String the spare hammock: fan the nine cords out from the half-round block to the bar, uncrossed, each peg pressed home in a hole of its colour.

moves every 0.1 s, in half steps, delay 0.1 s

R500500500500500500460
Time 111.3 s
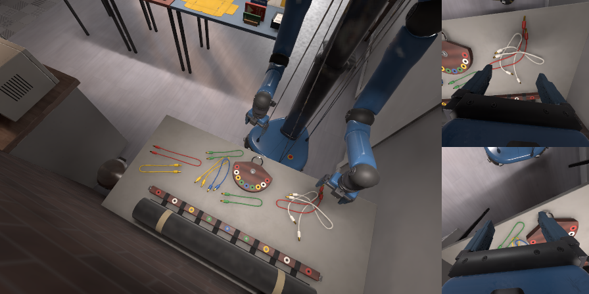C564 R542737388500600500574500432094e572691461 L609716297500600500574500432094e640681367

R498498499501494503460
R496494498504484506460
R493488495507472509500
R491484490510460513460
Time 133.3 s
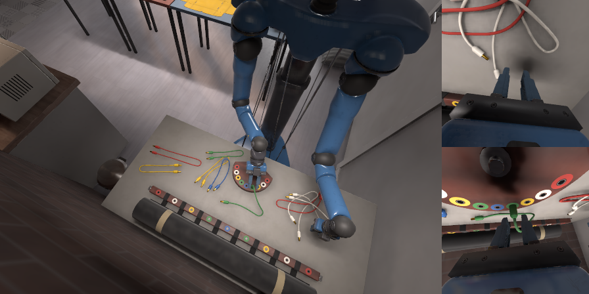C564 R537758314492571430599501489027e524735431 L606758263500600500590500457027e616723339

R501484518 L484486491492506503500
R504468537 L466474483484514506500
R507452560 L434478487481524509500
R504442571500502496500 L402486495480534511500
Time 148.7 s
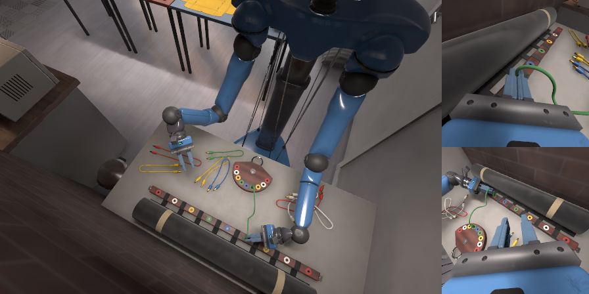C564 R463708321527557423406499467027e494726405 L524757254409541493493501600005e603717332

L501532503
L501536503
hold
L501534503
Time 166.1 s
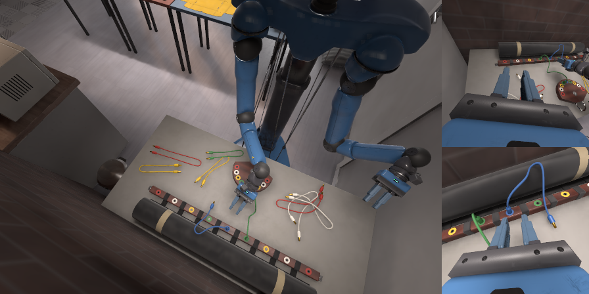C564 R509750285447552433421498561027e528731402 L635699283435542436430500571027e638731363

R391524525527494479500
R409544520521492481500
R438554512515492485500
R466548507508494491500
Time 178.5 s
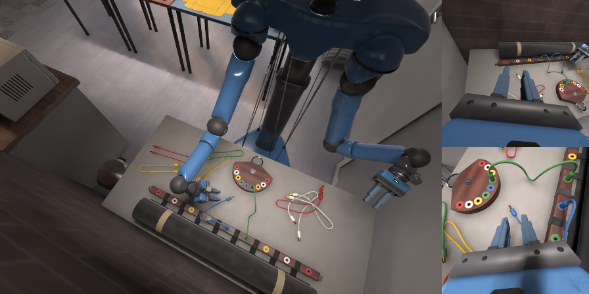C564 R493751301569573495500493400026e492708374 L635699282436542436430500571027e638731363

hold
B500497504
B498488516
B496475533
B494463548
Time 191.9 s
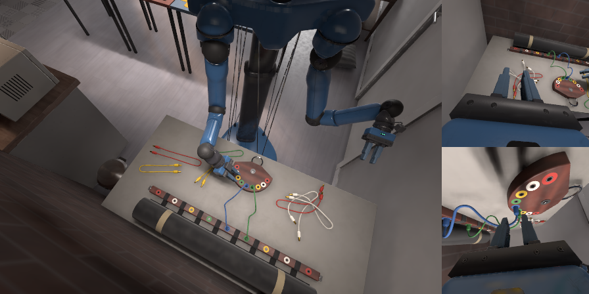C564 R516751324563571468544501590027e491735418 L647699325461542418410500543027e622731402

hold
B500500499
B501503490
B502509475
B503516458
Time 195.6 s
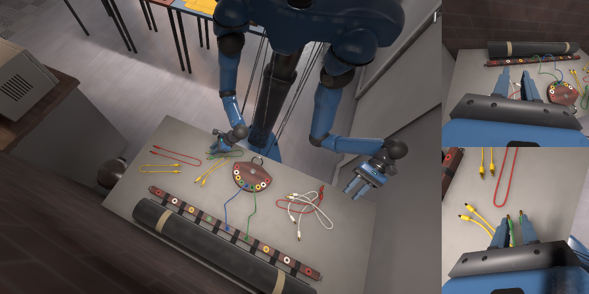C564 R482761367434575492495507600027e505735447 L619699290435542436430500571027e621731371

R495510511509498508500
R497508507506500502500
R498504504
R499502502
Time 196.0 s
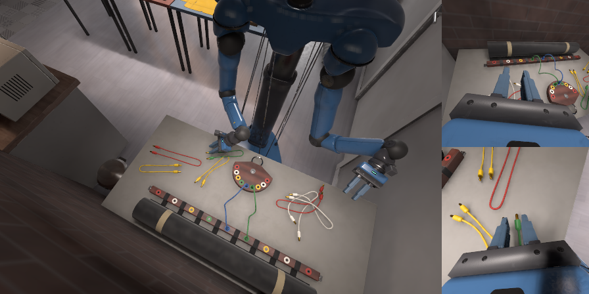C564 R481762369429571495493500600027e505735448 L619699290435542436430500571027e621731371

hold
hold
R499518502500502500500
R497536503500504500500
R497538501
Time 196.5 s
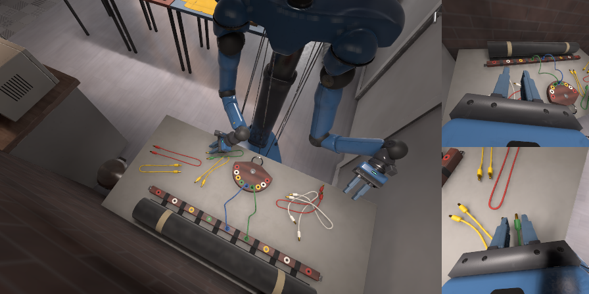C564 R481764369429571496494500600027e505735448 L619699290435542436430500571027e621731371

R500532500
R500520500
R500510500
R500504500
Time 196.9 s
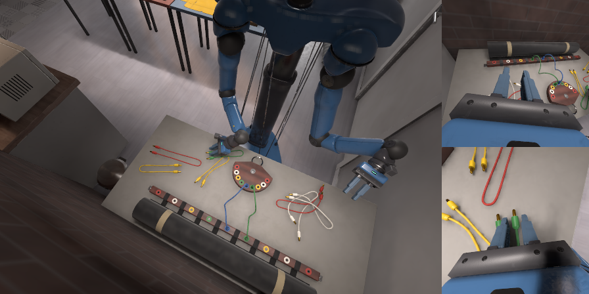C564 R481771369429571497495500600027e505735449 L619699290435542436430500571027e621731371

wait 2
R499500502500500500473
hold
R500500500
hold
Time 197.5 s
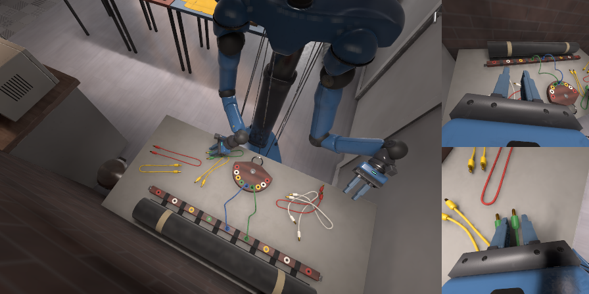C564 R481772369429571497495500600027e505735449 L619699290435542436430500571027e621731371

hold
hold
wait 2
R505480489493500497500
R508462475484502491500
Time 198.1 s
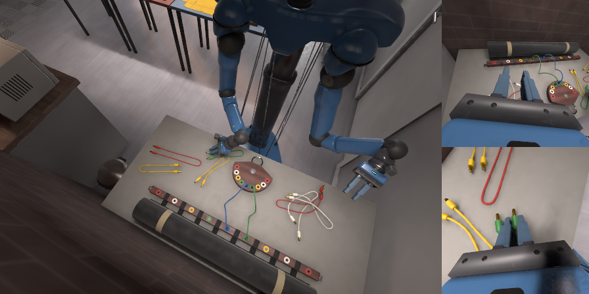C564 R481772369429571497495500600014e505735449 L619699290435542436430500571027e621731371

R518460462479504478500
R528466449476504464500
R539466434476502455500
R547466422476502450500
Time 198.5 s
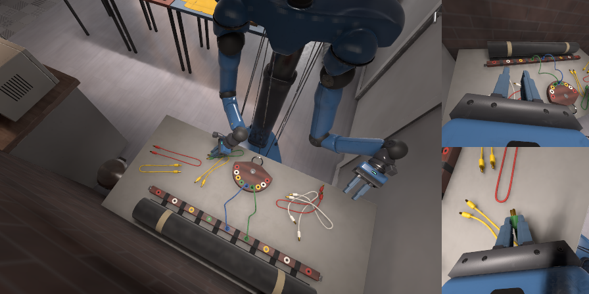C564 R485764361442580487499515599014e506735445 L619699290435542436430500571027e621731371

R552468414477498447500
R557468409480494446500
R557472413486492446500
R558474421491488444500
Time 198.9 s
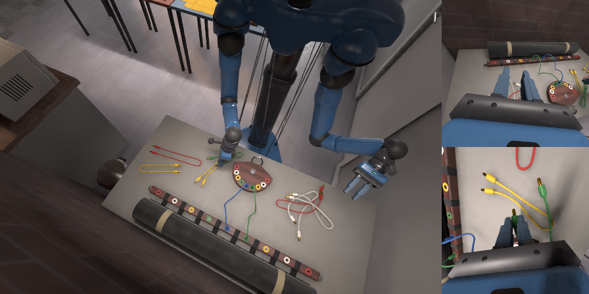C564 R496757342477593472507530595014e508735432 L619699290435542436430500571027e621731371

R559480429496486444500
R556486441500486444500
R552492455507486444500
R549496467511488444500
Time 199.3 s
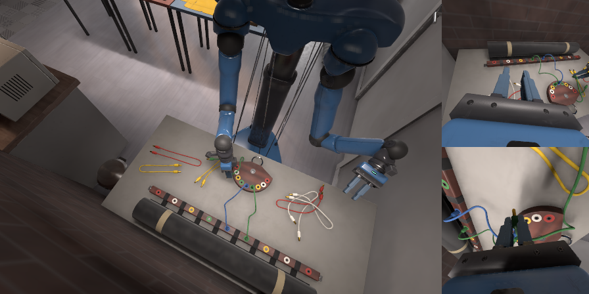C564 R509752326520593469511530595014e505733416 L619699290436542436430500571027e621731371

R549504478517488446500
R545510487520488450500
R534514497521492457500
R522518505519498467500
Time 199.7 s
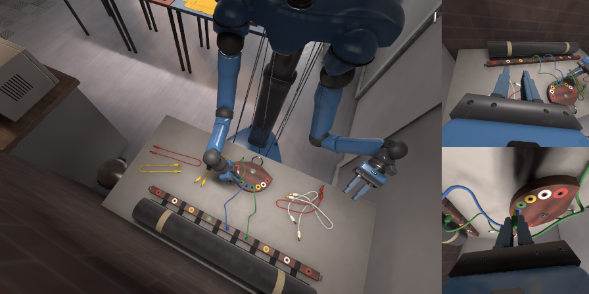C564 R519752321558580482511514598014e501729406 L619699290436542436430500571027e621731371

R511520509512500481500
R506520511509498493500
R503514508
R503506503502500501500
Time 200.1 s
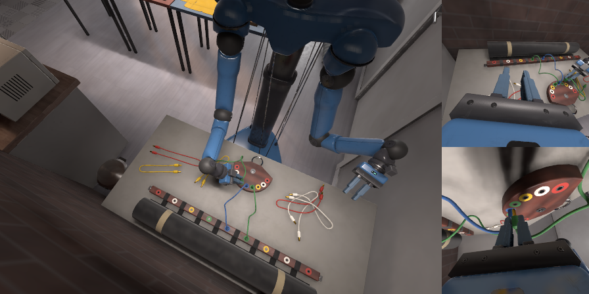C564 R522757322570571492511501599014e499728404 L618699290435542436430500571027e621731371

hold
R500500500
hold
hold
R499504502
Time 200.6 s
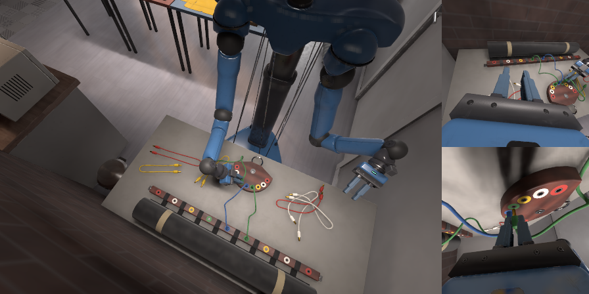C564 R523758322570571492511500599014e499728404 L619699290435542436430500571027e621731371

R499508502
R499510502
R499510502
R500510500
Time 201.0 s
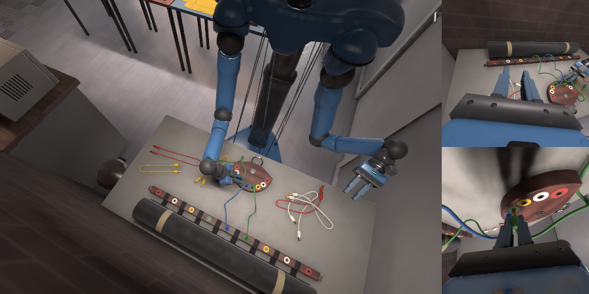C564 R522759323570571492511500599014e499728404 L619699290435542436430500571027e621731371

R500508500
R500506500
hold
hold
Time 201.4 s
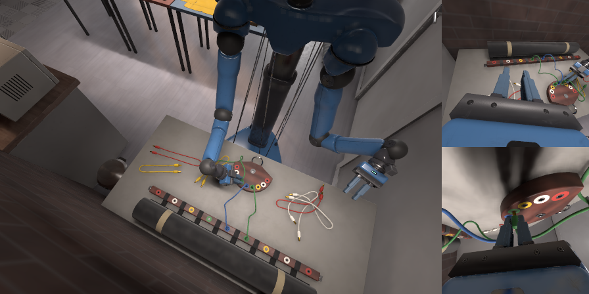C564 R523760323570571492511500599014e499728404 L619699290435542436430500571027e621731371

hold
R500512500502490501500
R500524500502486501500
R500530500501506503500
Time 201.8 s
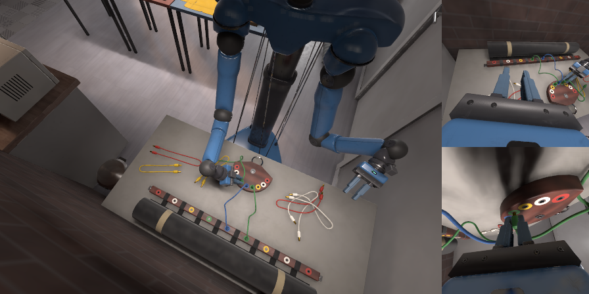C564 R523762323571570496506500600014e499728403 L619699291435542436430500571027e621731371

R499530502500526504500
R499530502500506504500
R497524501502480505500
R497524501504492506500
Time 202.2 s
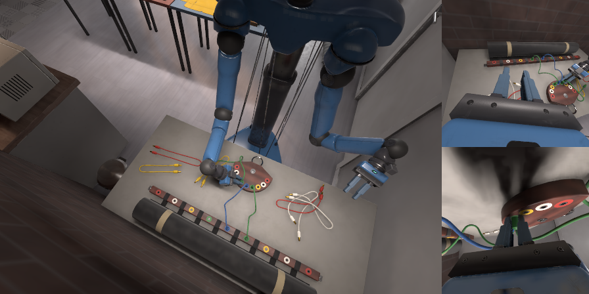C564 R523764323571570492510501600015e499729405 L619699291435542436430500571027e621731371

R499522502502514505500
R499512502501512503500
R499504502502500501500
R499502502
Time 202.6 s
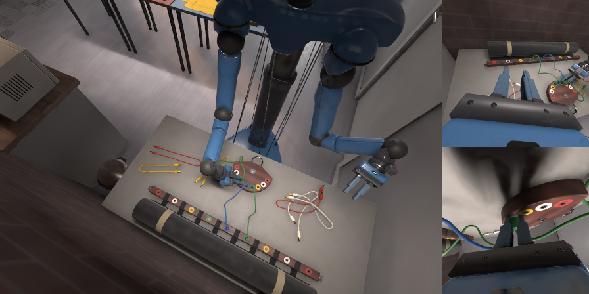C564 R523764323570570491512500599014e499729405 L619699291435542436430500571027e621731371

hold
hold
hold
R499498502
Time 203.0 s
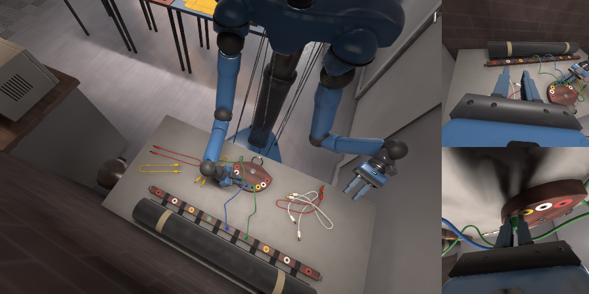C564 R523764323571570492511500599014e499729405 L619699290435542436430500571027e621731371

R499494502
hold
hold
hold
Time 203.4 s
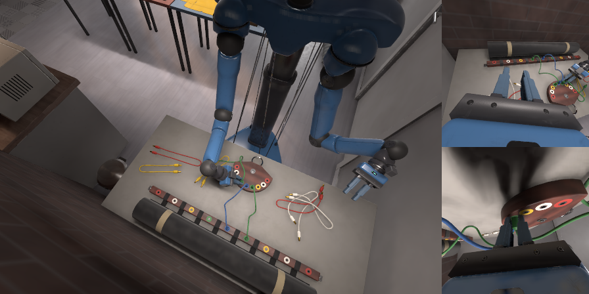C564 R523764323570571493511499599014e500729405 L618699290435543437430500571027e621731371

R499494502498500499513
hold
hold
hold
R497498501 L496502500
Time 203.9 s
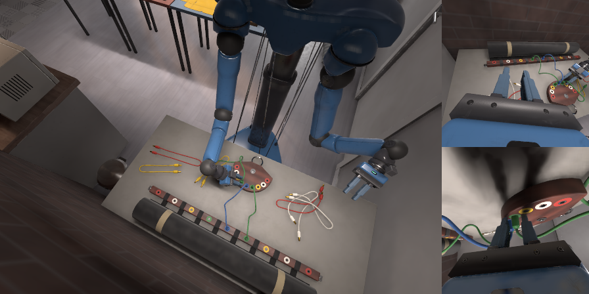C564 R522763323570571492511501599027e500729405 L618699290435542436430500571027e621731371

R482486501 L477506499500498500500
R462468503 L455512498
R437448505 L428518506
R425438502503504499500 L406524516500502500500
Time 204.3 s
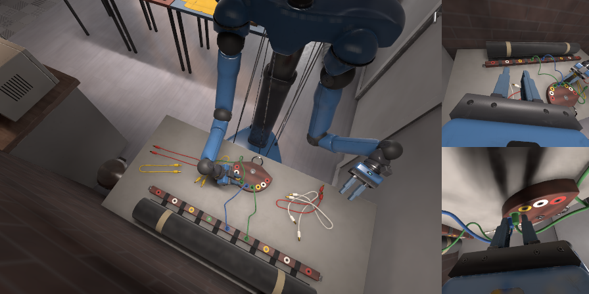C564 R518760323570571492511500599027e498728405 L614701290436542436429500571027e618732373

R436450496512522498500 L391530529502506501500
R456466490525540498500 L388534539506512502500
R468474488531550494500 L388536548507516503500
R470478489534552493500 L390536553508518501500
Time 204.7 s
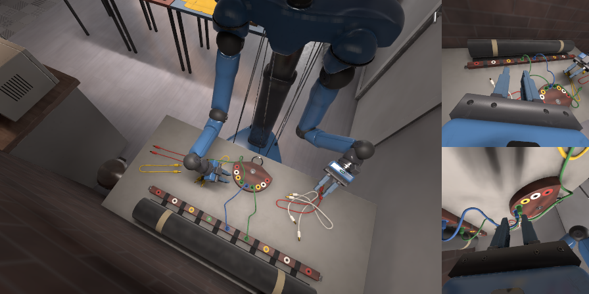C564 R505749322569571487527491596027e493727402 L591707296433543440433498574027e607735386

R471480492533552490500 L392538558509522499500
R468478493533554490500 L392538563509524499500
R466478494532552487500 L395538568509526499500
R464478493530552487500 L399538572510530498500
